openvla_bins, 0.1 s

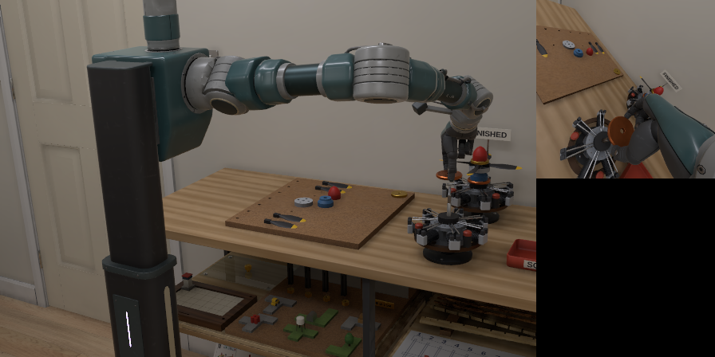R 422 -18 1593, 1 95 30, 11 -30 95, 38, tips 15 9 124, 15 80 125, 6 45 64, -10 42 57, -22 41 52. Base. Camera 695, -5 -95 -30

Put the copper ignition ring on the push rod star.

128 130 128 127 128 128 60 128 128 128 128 128 128 128 128 128 128 128 128 128 128 128 128 128 128
